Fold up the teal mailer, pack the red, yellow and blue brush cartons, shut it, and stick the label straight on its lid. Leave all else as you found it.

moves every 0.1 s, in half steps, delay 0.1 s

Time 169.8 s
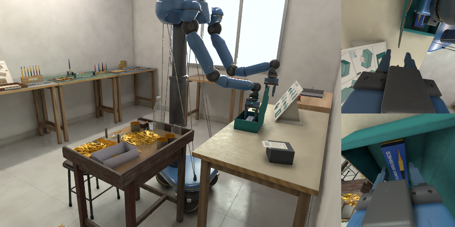C518 R648637657488598482586501450058e575565668 L688603683489598482414500551040e629563737

R440438438514498497482
R429460419516500495500
R428474409517500493500
R438474404517500493500
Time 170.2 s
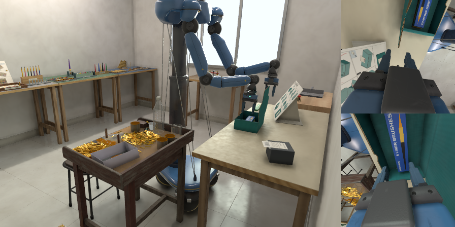C518 R636624643492599493587504451058e560571663 L688603683489598482414500551040e629563737

R455466399517500493500
R471458396515500491500
R483452395515502491500
R495448395515502491500
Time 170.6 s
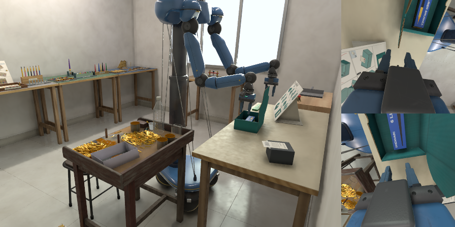C518 R627616621499600506587503451040e559570654 L688603683489598482414500551040e629563737

R509446398513502489500
R537450420511502489500
R571458453511502489500
R567472481507500492500
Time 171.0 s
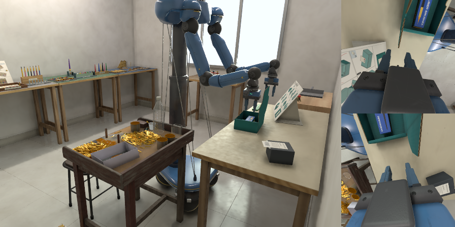C518 R632605601508598516587501450040e569563640 L688603683490598482414500551040e629563737

R534488496
hold
R498498502
hold
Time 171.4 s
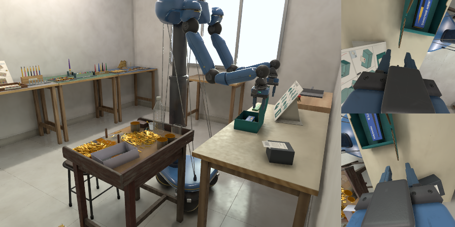C518 R639603600510598518587500450040e572561639 L688603683489598482414500551040e629563737

hold
R516500523500502500500 L486500477502500502500
R531500548502504502490 L471500454502498502490
R536500559 L468498446502498502500
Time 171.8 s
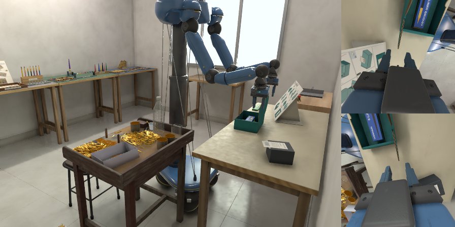C518 R641603603510598518586500449040e573561641 L686603680489598483414499551040e628562734

R532500554502502502500 L469498450502498502500
R518498533 L480498469
R505498510 L493498489
hold
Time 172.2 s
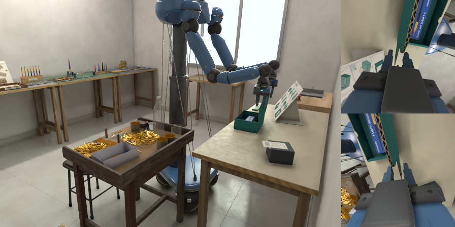C518 R646603612509598519585502448030e575561643 L681603671488598484413498549030e627561731

L500500500500500500470
hold
hold
hold
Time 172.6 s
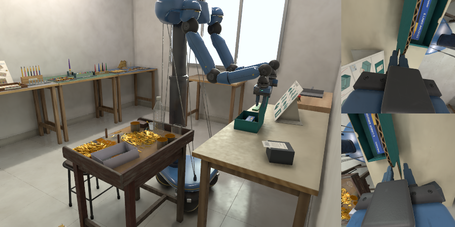C518 R646603612509598519585502448030e575561643 L681603671488598484413498549002e628561731

R498500500500500500470
hold
hold
hold
hold
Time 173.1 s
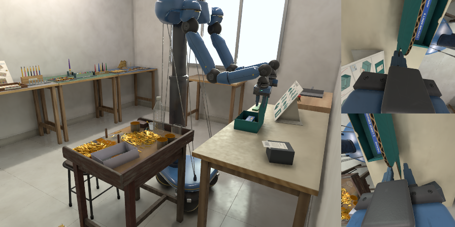C518 R646603612509598519585502448017e575561643 L681603671488598483413498549002e627561731

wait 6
R500498502
hold
hold
R491498509498536498500 L488498505498462498500
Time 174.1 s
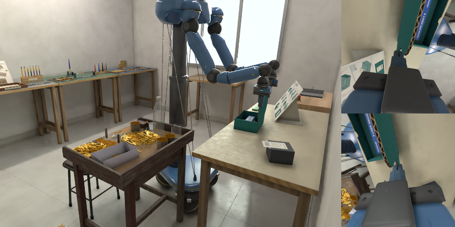C518 R646603612509598519585502448002e575561643 L681603671488598483413498549002e627561731

R483498517496574496500 L477498508498422496500
R478500525496594494500 L467500508496404494500
R478500529497602492500 L464500506494398494500
R482500531499606488500 L464502500490396493500
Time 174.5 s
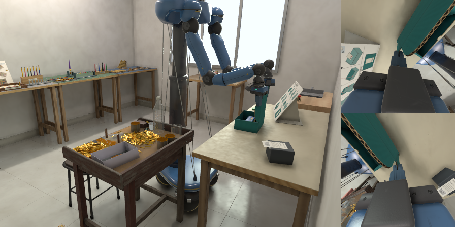C518 R643603616520598508545498411002e563568652 L676603673503598479400502494002e616568738

R484504531499606484500 L464506496487394491500
R486508533501604480500 L464508494483396491500
R484510535500594472500 L462512495477404486500
R474518534493566459500 L457520507470434474500
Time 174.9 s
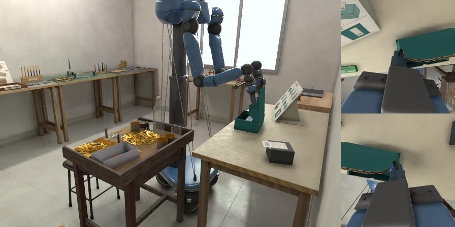C518 R639604623532594486468497405002e549573663 L668604672528594480434503425002e603572745

R462526531483536451500 L451528519467466462500
R456534529477514448500 L452536525467486456500
R458538525473504450500 L456542525469496452500
R465540518473502454500 L464544522473498454500
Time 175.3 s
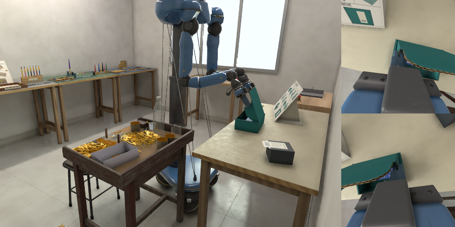C518 R631610629558574465446502416002e518573674 L659610676559574468454498411002e588574769

R471540512477500458500 L473544518477500458500
R479536509480500467500 L481540513480500467500
R485530507486500475500 L487534511486500475500
R490524505489500479500 L491528507489500479500
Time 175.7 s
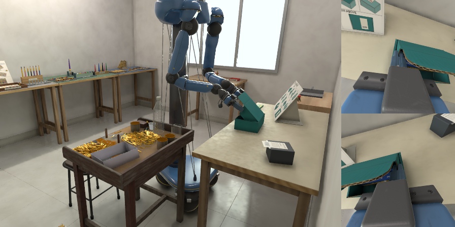C518 R626618632576547454447503416002e505569675 L653618679577547457453496412002e586572779

R492522505491500483500 L491524507491500483500
R494520506493500485500 L494520506491500485500
R494520504493502485500 L496520506491498485500
R494520504491502483500 L496520504491498483500
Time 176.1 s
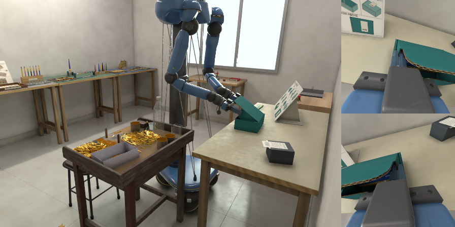C518 R624623633581533451447504415002e505569674 L651623680582534454452496412002e588572779

R496520504491500483500 L496522504491500483500
R498518502493498485500 L496520502491500485500
R500504500498500496500 L500506500496500496500
R502488498507500511500 L502490498505500510500
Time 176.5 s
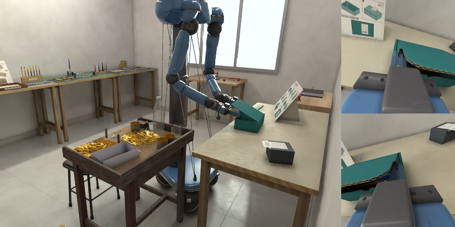C518 R623627634584521450448505415002e508570673 L650627681585521452452496412002e589573777

R504478498511500517500 L504482498509500517500
R504478498509500515500 L504482498509500517500
R506478496507500515500 L506482498509500515500
R508478495505500514500 L508482497509500515500
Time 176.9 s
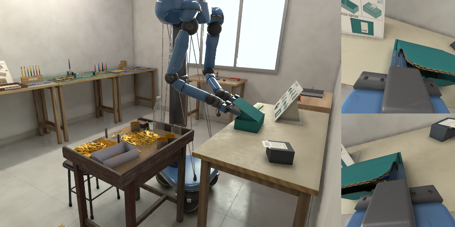C518 R624623633581534452447504415002e505569675 L651623680582534454452496412002e587572780

R508478495505500514500 L508482497511500515500
R509476493507498517500 L510480497513502517500
R509474491509498521500 L510478495515502519500
R515470487512498525500 L517472493516500525500
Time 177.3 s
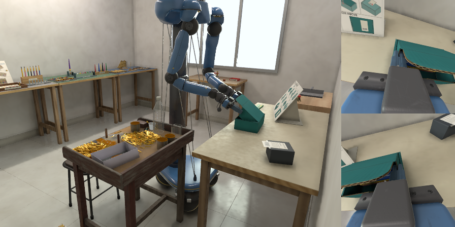C518 R625619632575548455448502415002e506570676 L653618679576547456451498413002e586572779

R519468487516500529500 L521468489518500531500
R515476491513500521500 L515478491512500523500
L506492496505500508500
hold
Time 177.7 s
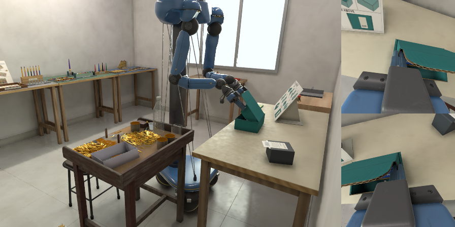C518 R629613630566565462449501414002e513572675 L656613677567564462451499413002e586573774

R498498502 L498500502
hold
hold
hold
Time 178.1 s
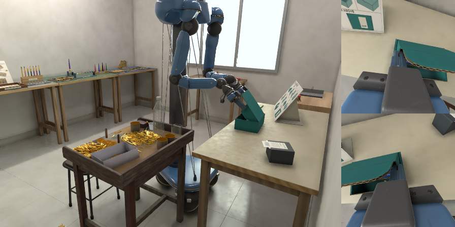C518 R628613631566565461449501414002e513572675 L656613678567564462451499413002e586573774

L500502500
hold
hold
R500498500500500498514 L498500500500500502514
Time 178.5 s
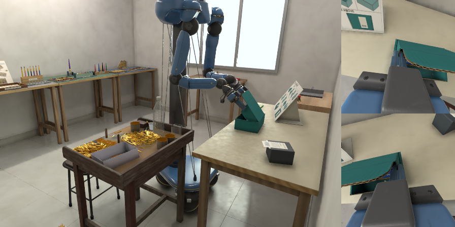C518 R629613631566565461449501414002e513572675 L656613678567564462451499413002e586573774

hold
R500498500
hold
hold
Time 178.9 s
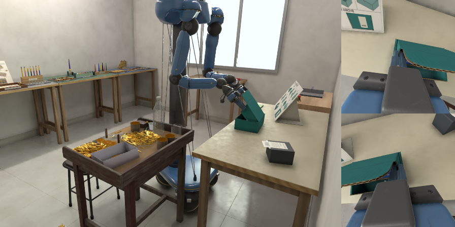C518 R629613630566564462449502414016e513572675 L656613678566564462451499413011e586573774

hold
hold
R488490505498500502500 L489488509
R471476508498498502500 L479476521502502498500
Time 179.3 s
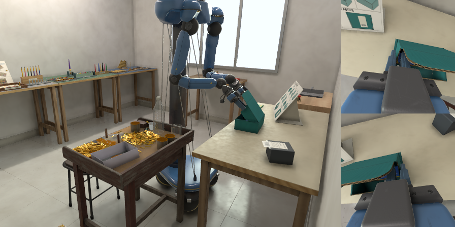C518 R628612631566564461449501414016e512571676 L655613678566565462451499413016e586573775

R460480491 L489480539
R454494465498498500534 L508496557502502500540
R460490469491490509500 L515510543506520502540
R472478492483478521500 L511518513510540503540
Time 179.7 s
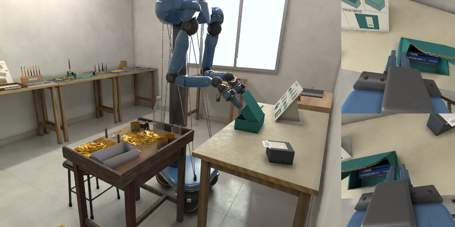C518 R619609627566565462453497412016e507569681 L655611688563566459445501417016e580571782

R483472513478472529500 L508520495512550503540
R494470534474470530500 L507520490514554503540
R501468548472468530500 L507520492514556503540
R502468560468462530500 L507520492514560503540
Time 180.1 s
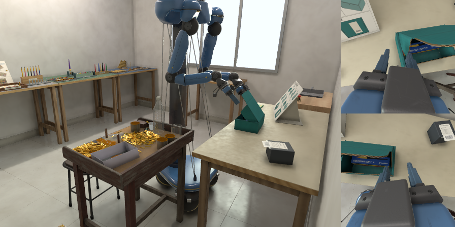C518 R616602633559572463477471407050e506569678 L657616686542572445417506445061e576572776

R505466567464454532500 L505522490514566505529
R509464569462448531500 L505522490516568505500
R513464569462444531500 L507524490516568503500
R519464567462442529500 L509526491516568505500
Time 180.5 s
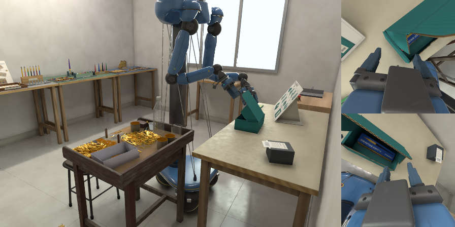C518 R618595648555575464522445419050e508570669 L658621684510579440401507492090e586574764

R524462566462440527500 L507524490516568505500
R530462562462442523500 L507524492518568503500
R536462557463448518500 L507524492518566503500
R525474538475466510500 L503526492512544503500
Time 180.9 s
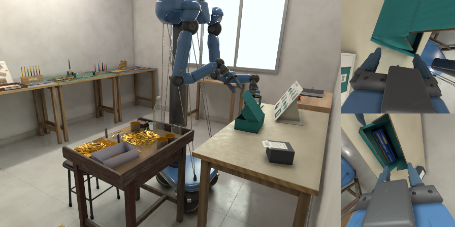C518 R624586662557575466561434456050e519573665 L660627682479586454410501543090e604573753

R509490515492486503500 L497528492504518502500
L494528496
R498498500 L496524498
L498524500
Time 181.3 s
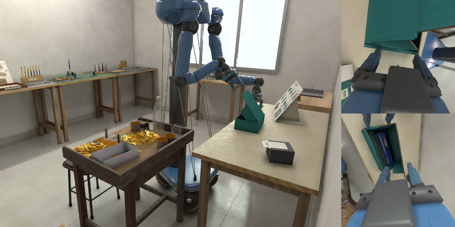C518 R626585664558574467564433463050e521573665 L659633681474586457414499550090e608572750

L500526500
L500522502
hold
R504502496
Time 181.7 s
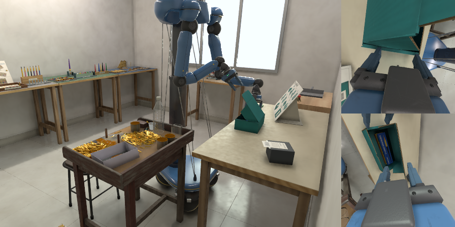C518 R625585664558574467564433462050e520573665 L659634681474586455414501550090e608572750

hold
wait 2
R506500498
R508502497
R508502497
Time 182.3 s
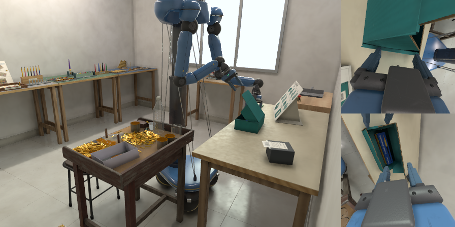C518 R625585664558574467564433462050e521573666 L659634681474585455414501550090e608572750

hold
hold
hold
R531514480502498506480
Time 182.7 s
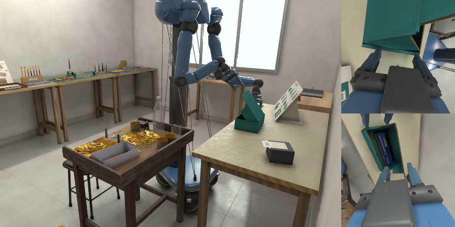C518 R626585664558574467564433462050e521573666 L659634681474585455414501550090e608572750

R557530462505498510470
R561546462
R550554471502500504500
R535548480
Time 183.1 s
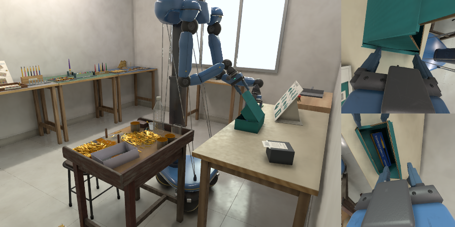C518 R637594657554578469568437461036e530574669 L659634681474585455414501550090e608572750

R527536486500498500464
R517518493
R506506496
hold
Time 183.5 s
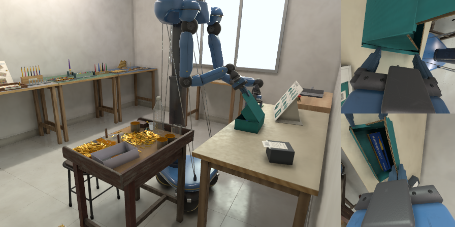C518 R640598655555578469568437462006e532574669 L659634681474585455414501550090e608572750

R504506498498500498500
R504508498489502481500
R502510498478502462500
R502512496471502452500
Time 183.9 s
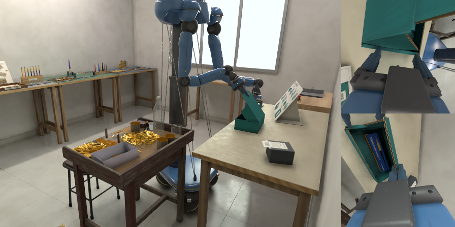C518 R639599655565566463558425467006e524574668 L659634681474585455414501550090e608572750

R504512496469500448500
R506512496471500452500
R506512496475500456500
R506512494477500458500
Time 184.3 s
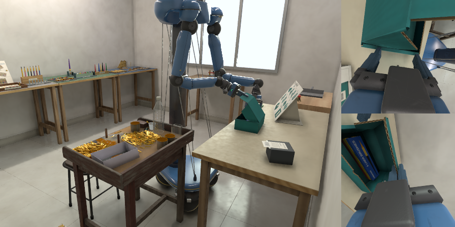C518 R639600655582530452526405485006e514572664 L659634681474585455414500550090e608572750

R506514494477498458500
R506514496477498458500 L500520502
R506514496477500458500
R506516494475500456500
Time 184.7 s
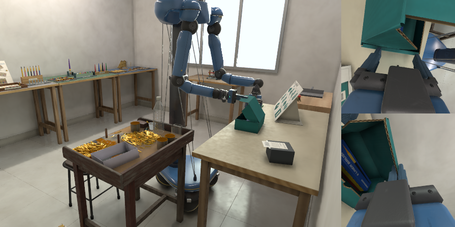C518 R639602655587494450495400503006e519573665 L659634681474585455414501550090e608572750

R506512496478498462516
R506506498489498481500
hold
hold
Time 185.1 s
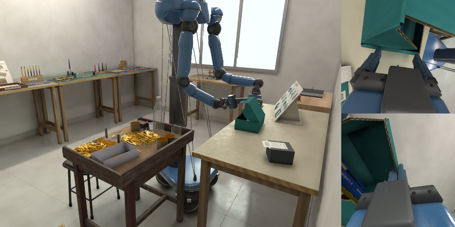C518 R640604655584474453477403513018e527574667 L659634681474585455414501550090e608572750

hold
hold
R500502498505502508540
R490496503516502527540
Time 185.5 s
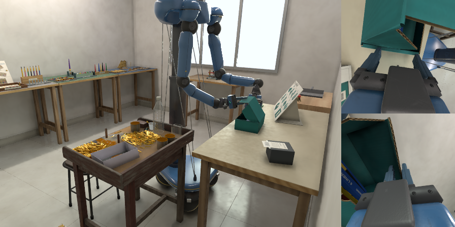C518 R639604655584477452480403512037e525574667 L659634681474585455414501550090e608572750

R479488509523500542540
R475484514525500544539
R471476518525500544500
R464468522525500544500
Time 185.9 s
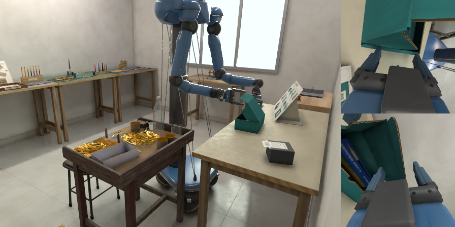C518 R633600658586514450512401493090e511571660 L659634681474586455414501550090e608572750

R473464516531504540500
R500464500546514535500
R523462488558524532500
R531460484568528533500
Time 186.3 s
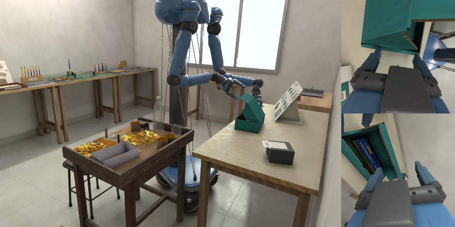C518 R631591659573551455534415460090e513572662 L659634681474586455414501550090e608572750

R533458486570528533500
R525472492547518523500
R510490497
R502502498
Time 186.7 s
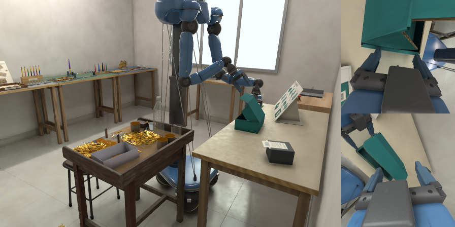C518 R635584658557575468539441430090e530574669 L659634681474585455414501551090e608572750

hold
hold
hold
hold
R504504498
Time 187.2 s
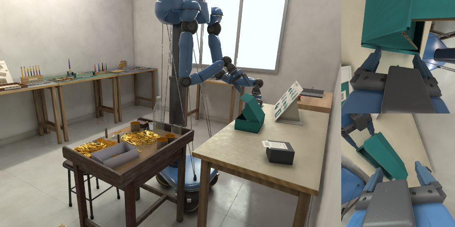C518 R635584658557575468539440430090e530574669 L659634681474585455414501551090e608572750

hold
hold
hold
R513514493
R519526487
